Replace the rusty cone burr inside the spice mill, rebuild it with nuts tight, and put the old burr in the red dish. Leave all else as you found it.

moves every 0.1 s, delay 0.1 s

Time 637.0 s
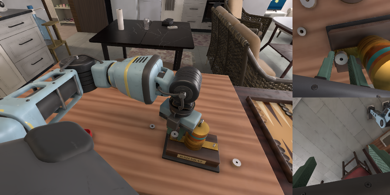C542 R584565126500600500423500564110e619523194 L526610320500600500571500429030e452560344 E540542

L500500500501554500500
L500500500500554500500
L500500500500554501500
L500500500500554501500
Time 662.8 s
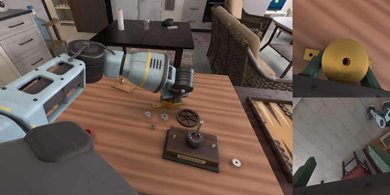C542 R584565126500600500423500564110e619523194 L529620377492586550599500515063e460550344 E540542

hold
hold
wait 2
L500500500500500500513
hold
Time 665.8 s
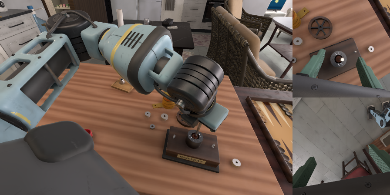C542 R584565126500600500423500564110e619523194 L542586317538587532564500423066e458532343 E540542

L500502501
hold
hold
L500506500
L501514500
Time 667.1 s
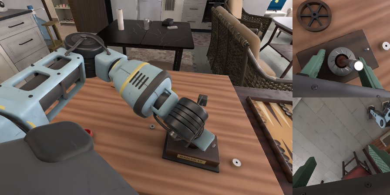C542 R584565126500600500423500564110e619523194 L543609317538587532564500423066e460545344 E540542

hold
L500500500500500500460
L500500500500500500460
L500500500500500500460
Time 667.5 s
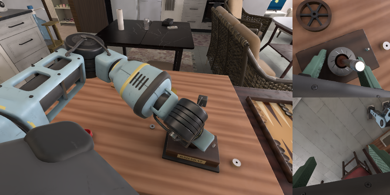C542 R584565126500600500423500564110e619523194 L543610317538587532564500423054e460546344 E540542

L500500500500500500490
L500500500500500500490
L500500500500500500490
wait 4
L500493500
L500485500
L500473500
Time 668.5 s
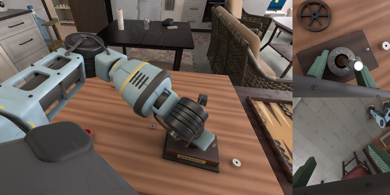C542 R584565126500600500423500564110e619523194 L543608317538587532564500423052e460545344 E540542

L500464499e497477499
L500460499e496475499
L500460499e495477499
L500462500e496478497
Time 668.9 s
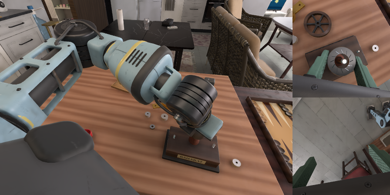C542 R584565126500600500423500564110e619523194 L543593317538587532564500423052e459537344 E540542

L501460500
L502464500
L505470500500499500500
L516482501500495500500
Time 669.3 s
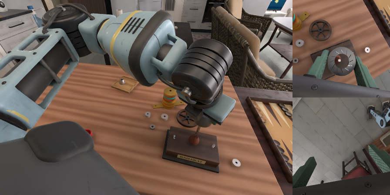C542 R585566126500600500423501564110e619523194 L544578317538587532565500424052e458529343 E540542

L529497503500491500500
L540510505500488500500
L544519505500487500500
L544524504500487499500e546509483
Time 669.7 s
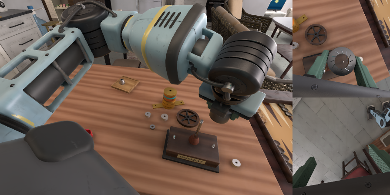C542 R585566126500600500423501564110e619523194 L557578319532587537575500434052e470527339 E540542

L543527505501487499500
L540531505501488499500
L536536504500489499500
L529542503500491500500
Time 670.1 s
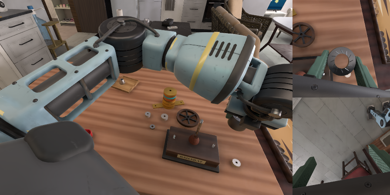C542 R585566126500600500423501564110e619523194 L575591321525587543586500449052e489533331 E540542

L523545502500493500500
L517548502500495499500
L511547502501497499500
L504540501
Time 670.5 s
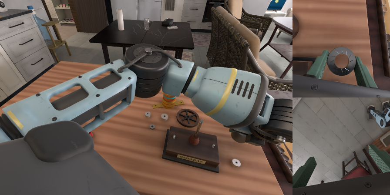C542 R585566126500600500423501564110e619523194 L584610322521587545591500458052e501545323 E540542

L501530500
L500520500
L500511500
L499505500
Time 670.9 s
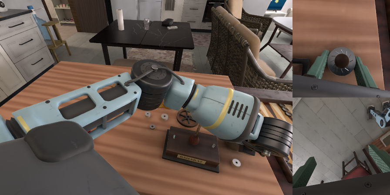C542 R585566126500600500423501564110e619523194 L585622322521586546591500458052e503554321 E540542

hold
hold
L500499500
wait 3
L500500500500500500514
hold
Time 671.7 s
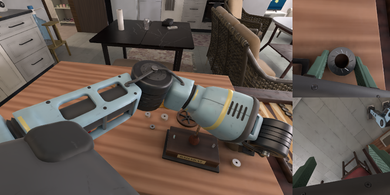C542 R585566126500600500423500564110e619523194 L585622322521586546591500458052e503554321 E540542

hold
hold
L500500500
L500495500
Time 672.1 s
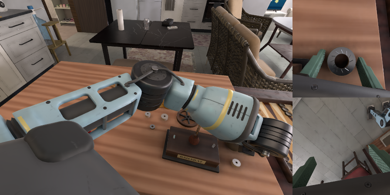C542 R585566126500600500423500564110e619523194 L585622322521586546591500458066e503554321 E540542

L499487500
L499472500
L498458499
L494449499500501500500
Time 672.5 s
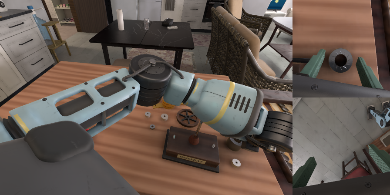C542 R585566126500600500423500564110e619523194 L585614322521586546591500458066e502551322 E540542

L488448498499503500500
L478451498500507500500
L469457497500509500500
L460465496500511500500e460474523
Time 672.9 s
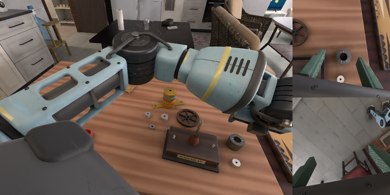C542 R585566126500600500423500564110e619523194 L578592321525586544587500451066e496539327 E540542

L454473495500513500480e454481524
L449482495500515501500e448487523
L448490494500516501500
L452502494500514501500
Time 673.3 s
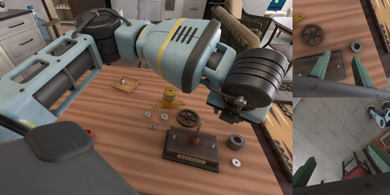C542 R585566126500600500423500564110e619523194 L558581319533586538576500435046e477530337 E540542

L459515495500512501500
L473521497500508501500
L488520499
L498513500499501500500
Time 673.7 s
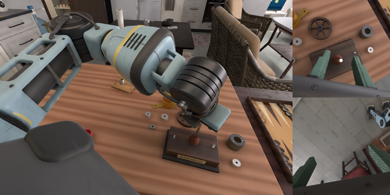C542 R585566126500600500423500564110e619523194 L543587317538586533565500424046e459533343 E540542

hold
hold
hold
L500507500
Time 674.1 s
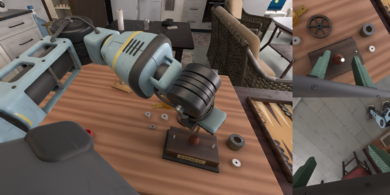C542 R585566126500600500423500564110e619523194 L543589317538587532565500424046e458535344 E540542

L500516500
L501530500e504515501
L501538501e504518501
L500537500
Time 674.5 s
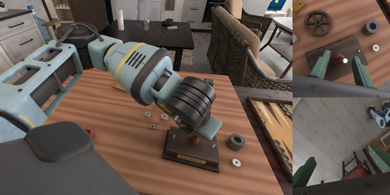C542 R584565126500600500423500564110e619523194 L543598317538587532565500424046e459538344 E540542

L500529500
L500520500
L500511500
L500505500
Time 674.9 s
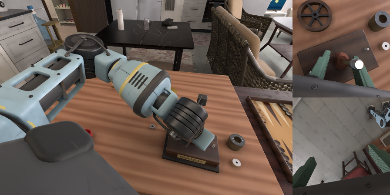C542 R584565126500600500423500564110e619523194 L543609317538587532565500424046e460546344 E540542

hold
hold
L500500500500500500460
L500500500500500500460
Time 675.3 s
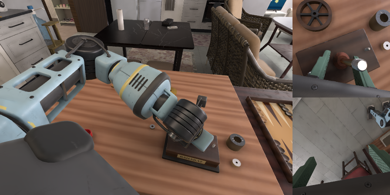C542 R584565126500600500423500564110e619523194 L543610317538587532565500424043e460547344 E540542

L500500500500500500464
hold
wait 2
L499493500
L500484500
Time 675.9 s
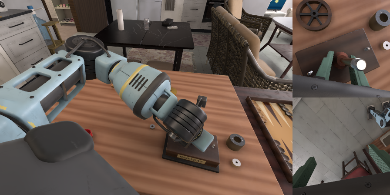C542 R584565126500600500423500564110e619523194 L543610317538587532565500424032e460547344 E540542

L500470500e499481499
L500460500e499474498
L499453500
L499453499
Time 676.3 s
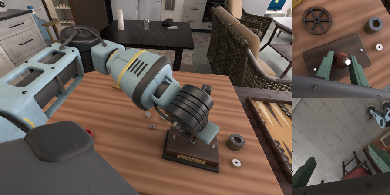C542 R584566126500600500423501564110e619523194 L543598317538587532565500424032e460541344 E540542

L499454499
L498458499
L491465499501504500500
L480475499501511500500e471489501
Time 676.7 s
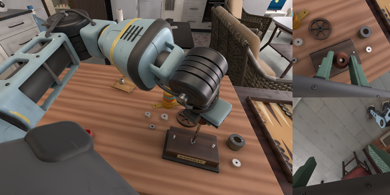C542 R584565126500600500423500564110e619523194 L542580317539587532564500423032e458532343 E540542

L464493500500521501500e446503504
L451509501500528501500e427515501
L444517501500532500500e414523493
L443518499500533500500
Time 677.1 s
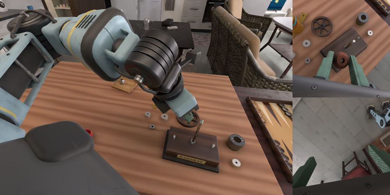C542 R585566126500600500423500564110e619523194 L526579317547587518535500406032e436532344 E540542

L446518498500531501500
L449517499500529501500
L451517500500528501500
L450516500501528501500
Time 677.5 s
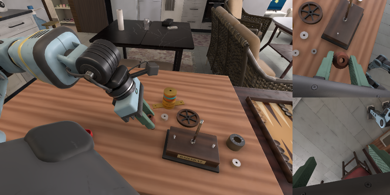C542 R585566126500600500423500564110e619523194 L503586317550587495491500400032e402542334 E540542

L449516500501528501500
L448517500500529501500
L447518500500530501500
L443518500501532501500e475505469
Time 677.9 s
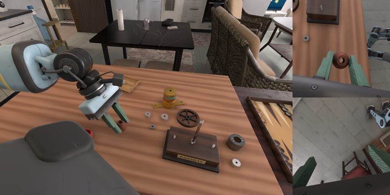C542 R585566126500600500423500564110e619523194 L481593317544586475451500413032e382547318 E540542

L438519500501534501500e479505471
L435521500500535501500e483505474
L435522501500535501500e487503478
L440523501500533501500e492501484
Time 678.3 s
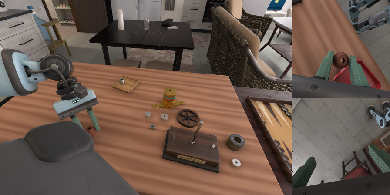C542 R585566126500600500423500564110e619523194 L454601317527586457415501447032e372549305 E540542

L446523502500530502500e494499489
L460521502501522502500e496499493
L477518502501513501500e499500498
L490512502501506501500
